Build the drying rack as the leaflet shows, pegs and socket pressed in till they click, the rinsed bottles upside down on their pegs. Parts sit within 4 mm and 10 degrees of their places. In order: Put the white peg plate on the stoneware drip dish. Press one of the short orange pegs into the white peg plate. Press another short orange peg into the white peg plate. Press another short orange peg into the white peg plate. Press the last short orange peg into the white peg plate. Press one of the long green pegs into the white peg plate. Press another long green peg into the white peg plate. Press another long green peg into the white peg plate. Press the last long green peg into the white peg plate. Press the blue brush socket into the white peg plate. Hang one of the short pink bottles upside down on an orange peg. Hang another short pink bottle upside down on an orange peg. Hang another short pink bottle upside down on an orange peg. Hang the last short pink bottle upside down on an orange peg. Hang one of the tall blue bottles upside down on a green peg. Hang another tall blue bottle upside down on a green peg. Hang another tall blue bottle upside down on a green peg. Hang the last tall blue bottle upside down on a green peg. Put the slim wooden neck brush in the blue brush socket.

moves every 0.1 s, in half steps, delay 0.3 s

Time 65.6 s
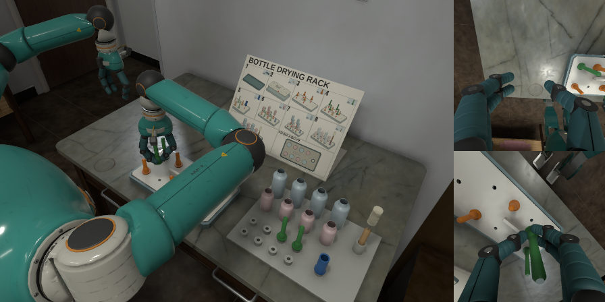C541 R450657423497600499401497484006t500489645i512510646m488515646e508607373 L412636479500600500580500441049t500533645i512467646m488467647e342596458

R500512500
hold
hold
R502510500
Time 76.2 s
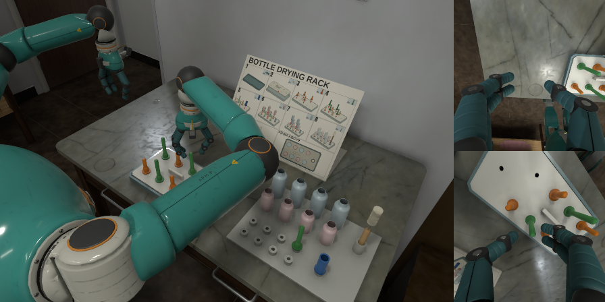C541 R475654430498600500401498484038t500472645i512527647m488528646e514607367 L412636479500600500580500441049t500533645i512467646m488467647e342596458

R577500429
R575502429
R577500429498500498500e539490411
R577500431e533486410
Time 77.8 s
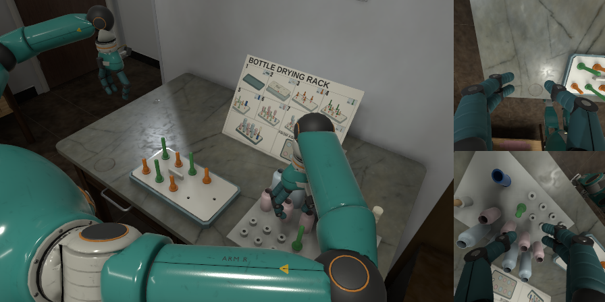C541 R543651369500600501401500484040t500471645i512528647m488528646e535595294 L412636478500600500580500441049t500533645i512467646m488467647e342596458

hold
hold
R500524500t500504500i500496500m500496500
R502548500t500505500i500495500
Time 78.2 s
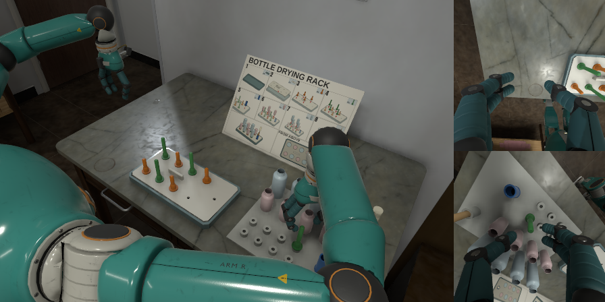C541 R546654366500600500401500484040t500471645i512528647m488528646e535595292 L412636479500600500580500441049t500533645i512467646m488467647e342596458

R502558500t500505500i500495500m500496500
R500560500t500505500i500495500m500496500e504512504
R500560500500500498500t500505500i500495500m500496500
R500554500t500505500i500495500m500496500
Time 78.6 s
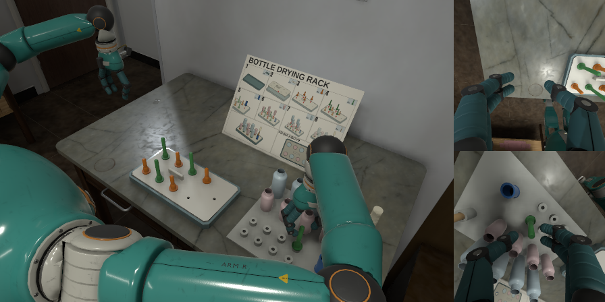C541 R546660366500600500401500484034t500474645i512525647m488525646e535596292 L412636479500600500580500441049t500533645i512467646m488467647e342596458

R500544500t500505500i500495500m500496500
R500530500t500505500i500495500m500496500
R500516500t500505500i500495500m500496500
Rt500505500i500495500m500496500
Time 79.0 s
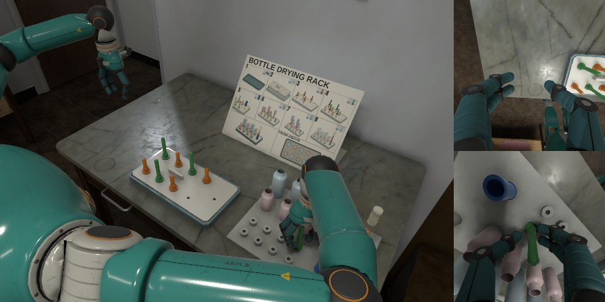C541 R546674366500600500401500484022t500481645i512519647m488520646e536601294 L412636479500600500580500441049t500533645i512467646m488467647e342596458

Rt500505500i500495500m500496500
Rt500505500i500500499m500496500
Rt500502499i500497499m500499500
Rt500505497i500494497m500497498
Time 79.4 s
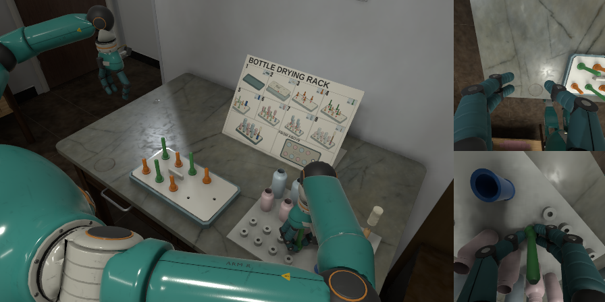C541 R546676367500600500401500484012t500486646i512514647m488517646e536602294 L412636479500600500580500441049t500533645i512467646m488467647e342596458

R500492500t500507496i500491497m500495498
R496456502
R486424508t500504499i500496500
R458434525t500505498i500497499m500494498
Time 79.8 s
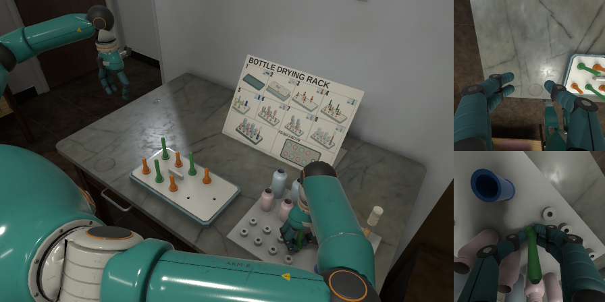C541 R546676366500600500401500484010t500488645i512514647m488515646e536602294 L412636479500600500580500441049t500533645i512467646m488467647e342596458

R428464539498500502500t500506498
R415484549
R411496551500500502500m500494498e509516552
R411502549500500504500i500496499e507516558
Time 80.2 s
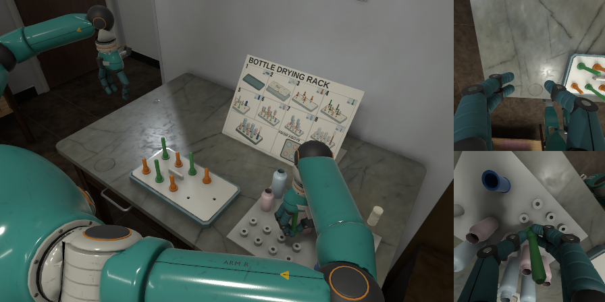C541 R537662371500600500401500484007t500488645i512510646m488515646e536599296 L412636478500600500580500441049t500533645i512467646m488467647e342596458

R409502549e505520566
R409502549
R409502551500500502500
R411500551500500504500
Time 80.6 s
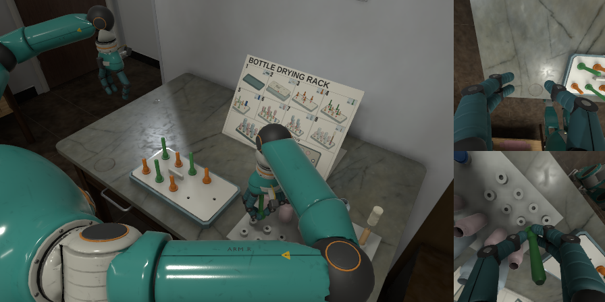C541 R520662380499600500401499484007t500489645i512511646m488515646e537602306 L412635479500600500580500441049t500533645i512467646m488467647e342596458

R409500549
R409500549500500502500
R409502549500500502500
R411504549e467512588
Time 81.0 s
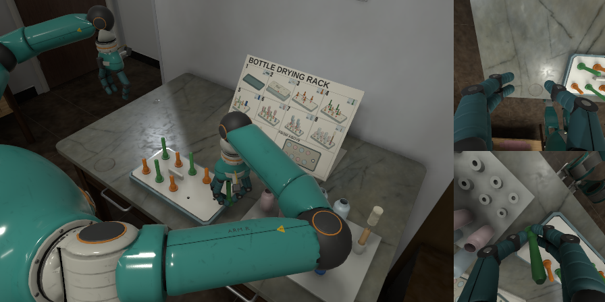C541 R497662392498600500401498484007t500489645i512510646m488515646e536609328 L412636479500600500580500441049t500533645i512467646m488467647e342596458

R417510547500500502500e465510580
R438528533
R466542518
R486530506
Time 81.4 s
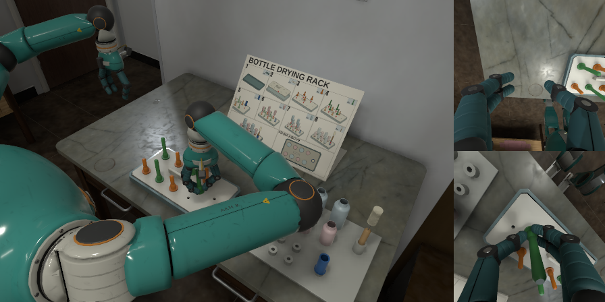C541 R480663402497600500401497483007t500489645i512510646m488515646e531611343 L412636479500600500580500441049t500533645i512467646m488467647e342596458

hold
R500502500
hold
R500502500
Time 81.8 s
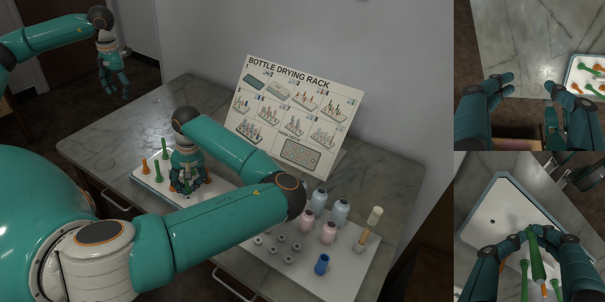C541 R473669405497600500401497483007t500489645i512510646m488515646e526616351 L412636479500600500580500441049t500533645i512467646m488467647e342596458

R500508498
R500514496
R500516498
R502518498500500498500
R502518500
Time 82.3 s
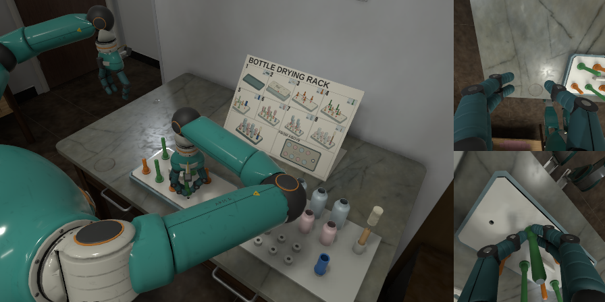C541 R473671405497600500401497483007t500489645i512510646m488515646e526617350 L412636479500600500580500441049t500533645i512467646m488467647e342596458

R500518500
R502524500t500506498i500495498m500493498
R502526500t500507497i500494497m500492497
Rt500508497m500491497
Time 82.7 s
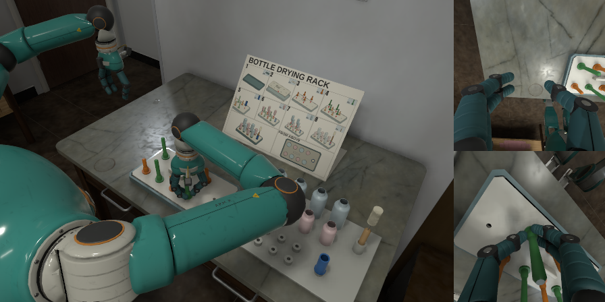C541 R473673405497600500401497483007t500489645i512510646m488515646e526618350 L412635478500600500580500441049t500533645i512467646m488467647e342596458

R502516500t500510496i500494498m500493498
hold
hold
R502512500t500505498i500497499m500496499
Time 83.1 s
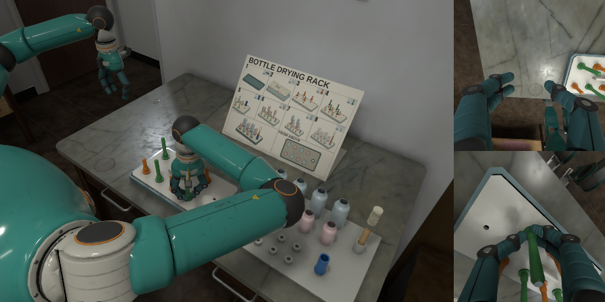C541 R473675405497600500401497483006t500489644i512510645m488515645e526619350 L412636478500600500580500441049t500533645i512467646m488467647e342596458

R502508500t500499500i500499500m500499500
R502506500t500498500i500501500m500501500
R502496500t500497500i500503500m500503500
R502462500t500496500i500505500m500505500
R500420500t500491500i500510500m500509500
R500398500t500489501i500512501m500510501
R506400496i500510501m500506501
R534426478t500494500i500507501
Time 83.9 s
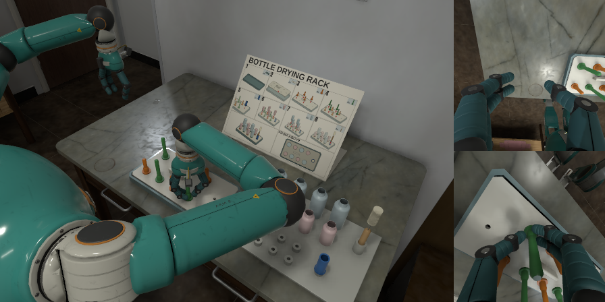C541 R473672405497600500401497483012t500485645i512512645m488517645e526617350 L412636479500600500580500441049t500533645i512467646m488467647e342596458

R563456457t500497500e533466434
R583484445i500502501
R589502441500500500500
R587512441
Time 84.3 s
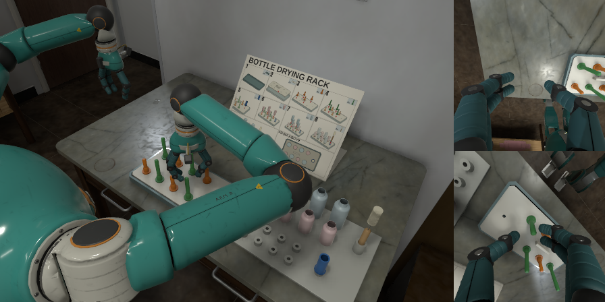C541 R478651401498600500401498484033t500474645i512524646m488526646e530605344 L412636479500600500580500441049t500533645i512467646m488467647e342596458

R589508443500500498500
R591508441
R591508439500500498500
R589510439500500498500e499474406
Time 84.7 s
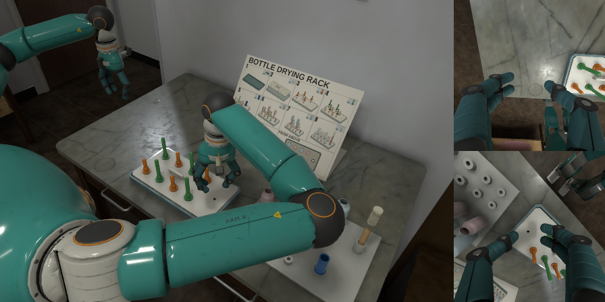C541 R495651390497600500401497484035t500474645i512526647m488526646e536604327 L412636479500600500580500441049t500533645i512467646m488467647e342596458

R589510441500500498500e493468412
R589508441500500498500
R589506441
R589508439500500498500
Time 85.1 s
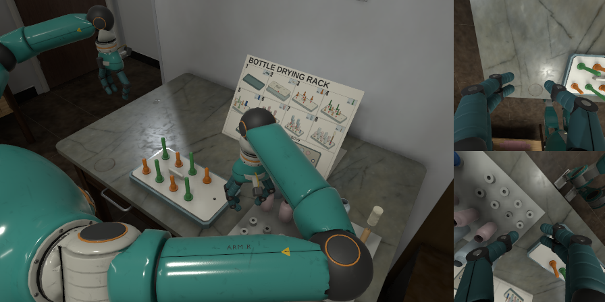C541 R515653377498600500401498484035t500474645i512526647m488526646e537600306 L412636479500600500580500441049t500533645i512467646m488467647e342596458

R589510439
R589508439500500496500
R585510443
R573522451
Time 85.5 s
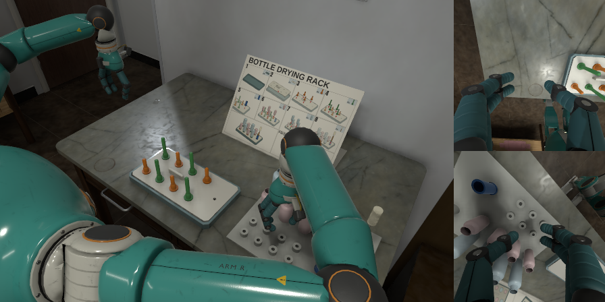C541 R537655363499600500401499484035t500474645i512526647m488526646e533592287 L412636479500600500580500441049t500533645i512467646m488467647e342597458

R556534461
R530524480
R508508494
hold
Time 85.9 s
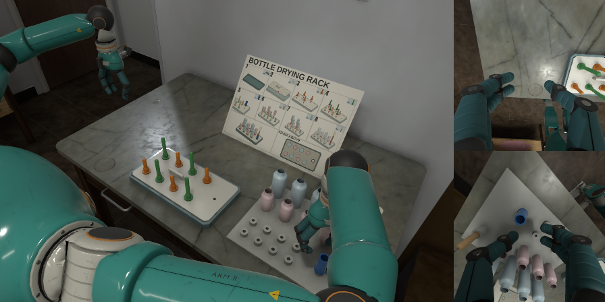C541 R553658353499600500401499484035t500474645i512526647m488526646e531590282 L412636479500600500580500441049t500533645i512467646m488467647e342597458

hold
R500530502t500504500i500496500m500497500
R500558504i500495500m500496500
R500560504t500504500i500495500
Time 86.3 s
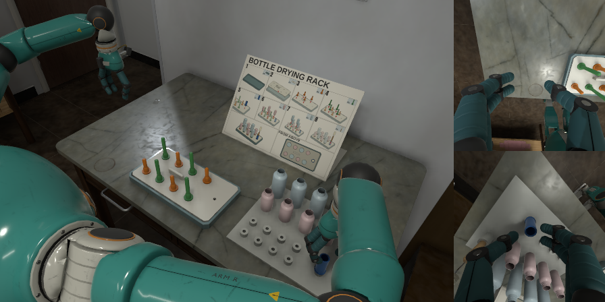C541 R557661350500600500401500484035t500474645i512526647m488526646e530590281 L412636479500600500580500441049t500533645i512467646m488467647e342597458

R500542502t500504500i500495500m500496500
R498522498t500504500i500495500m500496500
Rt500504500i500495500
R500500500t500504501i500495500m500496501
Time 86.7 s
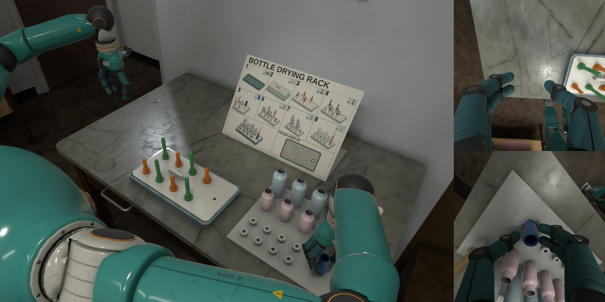C541 R557670351500600500401500484028t500477645i512522647m488522646e532594283 L412636479500600500580500441049t500533645i512467646m488467647e342597458

Rt500504501i500495500m500496501
Rt500505500i500494500m500496500
Rt500500499i500500499m500494500
R498494502t500510496i500492497m500493497
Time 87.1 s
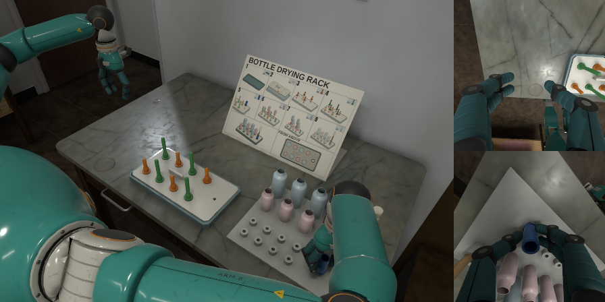C541 R557673351500600500401500484019t500482645i512516647m488519646e532595283 L412636479500600500580500441049t500533645i512467646m488467647e342597458

R492462508t500520491i500485493m500486494
R482430516t500524489i500483493m500484493
R458444537t500519492i500486495m500487495e502486510
R435474555
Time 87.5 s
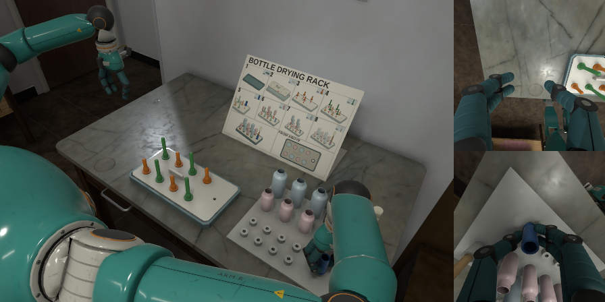C541 R557673351500600500401500484016t500482646i512515647m488516647e532594283 L412636479500600500580500441049t500533645i512467646m488467647e342597458

R425494563t500517492
R423502565i500486494
R425500565
R423500565500500502500
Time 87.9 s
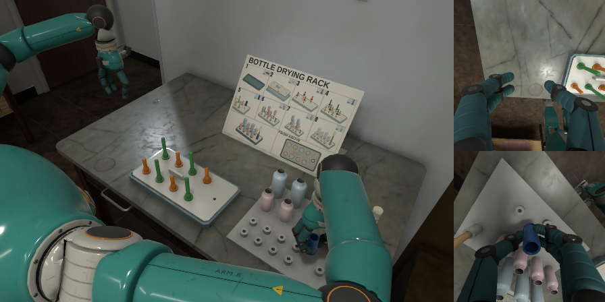C541 R546662360500600500401500484013t500485645i512514647m488516647e534594288 L412635479500600500580500441049t500533645i512467646m488467647e342596458

R423500565
R423502565
R423502565e505524582
R425500563
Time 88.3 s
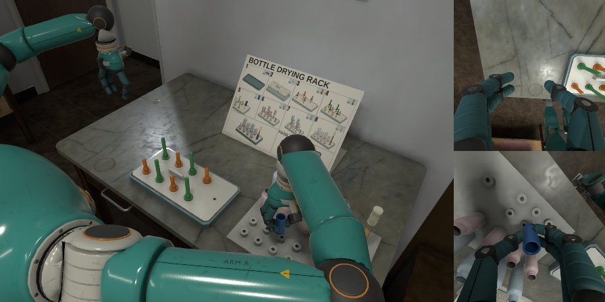C541 R531662372500600500401500483013t500485645i512514646m488515647e536600297 L412636479500600500580500441049t500533645i512467646m488467647e342596458

R423500563500500502500
R423500563
R423500565
R427504561
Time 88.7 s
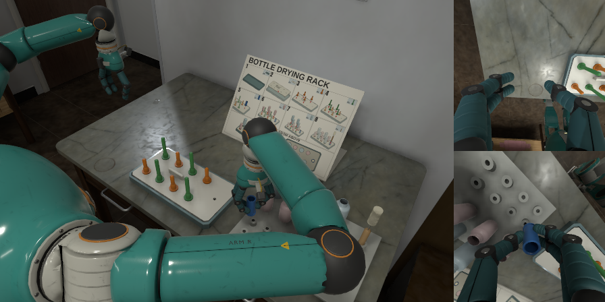C541 R514662386500600500401500483013t500485645i512514646m488515647e537606315 L412636479500600500580500441049t500533645i512467646m488467647e342596458

R441520549
R458534533
R480524516
R494508504
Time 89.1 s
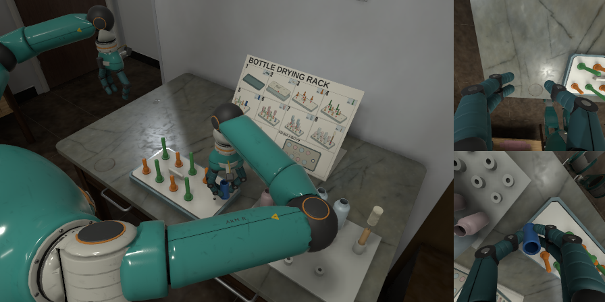C541 R497662400500600500401500483013t500485645i512514646m488515647e534611334 L412636479500600500580500441049t500533645i512467646m488467647e342596458

hold
R500500500
R502502500
R502508500502500502500
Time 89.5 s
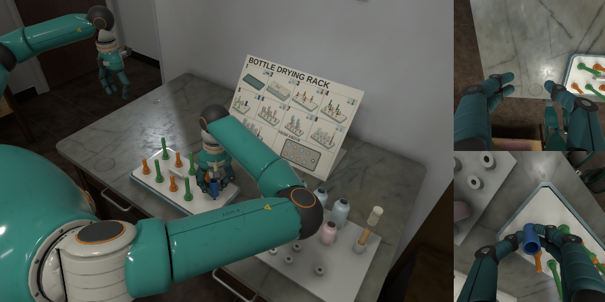C541 R491666404500600500401500483013t500485645i512514646m488515647e531614341 L412636479500600500580500441049t500533645i512467646m488467647e342596458

R504516500
R502522500502500502500
R500524500
R500524500
